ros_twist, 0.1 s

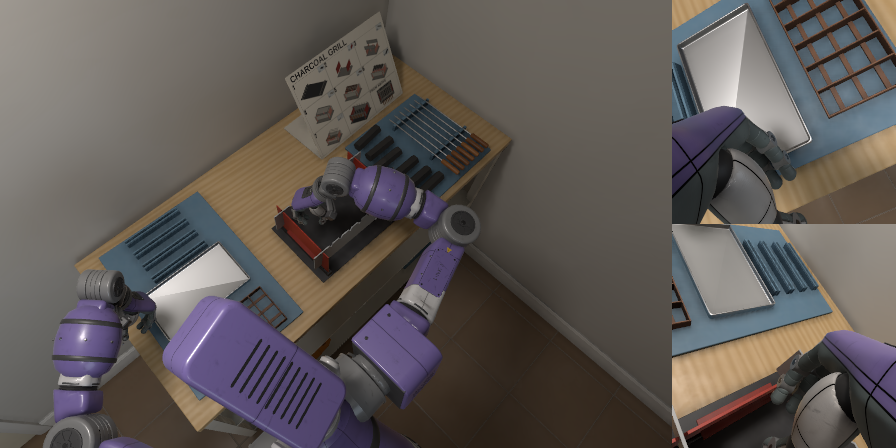R 447 -333 178, -18 -11 -98, 84 50 -20, 30, tips 15 24 124, 24 69 126, 6 69 126, -10 40 66. L 542 179 138, -8 61 -79, -9 78 61, 30, tips 15 -24 124, 23 -69 126, 6 -70 125, -10 -40 66. Base. Camera 21 18 1222, 32 -33 -89, -70 -71 1

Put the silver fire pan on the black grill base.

right_twist: {linear: {x: 0.079, y: 0.115, z: 0.000}, angular: {x: -0.24, y: 0.27, z: 0.66}}
right_gripper: {position: 0.030}
right_thumb: {thumb_x: 0.000, thumb_y: 0.000, thumb_z: 0.000}
right_index: {index_x: 0.000, index_y: 0.000, index_z: 0.000}
right_middle: {middle_x: 0.000, middle_y: 0.000, middle_z: 0.000}
right_ring: {ring_x: 0.000, ring_y: 0.000, ring_z: 0.000}
left_twist: {linear: {x: 0.105, y: -0.055, z: -0.053}, angular: {x: 0.32, y: 0.04, z: -0.41}}
left_gripper: {position: 0.030}
left_thumb: {thumb_x: 0.000, thumb_y: 0.000, thumb_z: 0.000}
left_index: {index_x: 0.000, index_y: 0.000, index_z: 0.000}
left_middle: {middle_x: 0.000, middle_y: 0.000, middle_z: 0.000}
left_ring: {ring_x: 0.000, ring_y: 0.000, ring_z: 0.000}
cmd_vel: {linear: {x: 0.000, y: 0.000}, angular: {z: 0.00}}
